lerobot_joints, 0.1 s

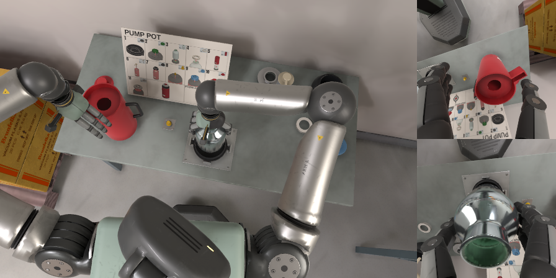R joints 114 20 -113 112 -69 15 99, 463 -69 222, 0 -1 -100, 15 99 -1, 105, tips 0 -62 146, 23 56 147, 0 61 146, -23 56 147. L joints 143 56 -132 120 -80 25 26, 445 327 329, 1 0 -100, 50 87 0, 126, tips 0 76 145, 23 -74 147, 0 -74 147, -23 -74 147. Torso joints 725. Base. Camera 112 -74 1225, 30 1 -95, 4 -100 0
{"right_j1.pos": 113.5, "right_j2.pos": 20.1, "right_j3.pos": -113.1, "right_j4.pos": 112.0, "right_j5.pos": -69.0, "right_j6.pos": 14.9, "right_j7.pos": 98.5, "right_grip.pos": 83, "right_thumb_x.pos": 0.0, "right_thumb_y.pos": -62.1, "right_thumb_z.pos": 145.7, "right_index_x.pos": 23.0, "right_index_y.pos": 56.3, "right_index_z.pos": 147.2, "right_middle_x.pos": 0.0, "right_middle_y.pos": 60.6, "right_middle_z.pos": 146.3, "right_ring_x.pos": -23.0, "right_ring_y.pos": 56.0, "right_ring_z.pos": 147.1, "left_j1.pos": 143.3, "left_j2.pos": 55.9, "left_j3.pos": -131.5, "left_j4.pos": 120.3, "left_j5.pos": -80.5, "left_j6.pos": 25.3, "left_j7.pos": 26.5, "left_grip.pos": 100, "left_thumb_x.pos": 0.0, "left_thumb_y.pos": 75.7, "left_thumb_z.pos": 144.9, "left_index_x.pos": 23.0, "left_index_y.pos": -74.1, "left_index_z.pos": 146.5, "left_middle_x.pos": 0.0, "left_middle_y.pos": -74.1, "left_middle_z.pos": 146.5, "left_ring_x.pos": -23.0, "left_ring_y.pos": -74.1, "left_ring_z.pos": 146.5, "t1.pos": 725.3, "forward.pos": 0.0, "left.pos": 0.0, "turn_left.pos": 0.0}

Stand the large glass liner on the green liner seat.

{"right_j1.pos": 112.8, "right_j2.pos": 19.8, "right_j3.pos": -113.2, "right_j4.pos": 111.9, "right_j5.pos": -68.7, "right_j6.pos": 14.0, "right_j7.pos": 98.8, "right_grip.pos": 72, "right_thumb_x.pos": 0.0, "right_thumb_y.pos": -22.7, "right_thumb_z.pos": 144.4, "right_index_x.pos": 23.0, "right_index_y.pos": 35.3, "right_index_z.pos": 147.4, "right_middle_x.pos": 0.0, "right_middle_y.pos": 35.2, "right_middle_z.pos": 146.8, "right_ring_x.pos": -23.0, "right_ring_y.pos": 34.9, "right_ring_z.pos": 147.3, "left_j1.pos": 143.3, "left_j2.pos": 55.9, "left_j3.pos": -131.5, "left_j4.pos": 120.3, "left_j5.pos": -80.5, "left_j6.pos": 25.3, "left_j7.pos": 26.5, "left_grip.pos": 100, "left_thumb_x.pos": 0.0, "left_thumb_y.pos": 75.7, "left_thumb_z.pos": 144.9, "left_index_x.pos": 23.0, "left_index_y.pos": -74.1, "left_index_z.pos": 146.5, "left_middle_x.pos": 0.0, "left_middle_y.pos": -74.1, "left_middle_z.pos": 146.5, "left_ring_x.pos": -23.0, "left_ring_y.pos": -74.1, "left_ring_z.pos": 146.5, "t1.pos": 725.4, "forward.pos": 0.0, "left.pos": -0.1, "turn_left.pos": 0.0}
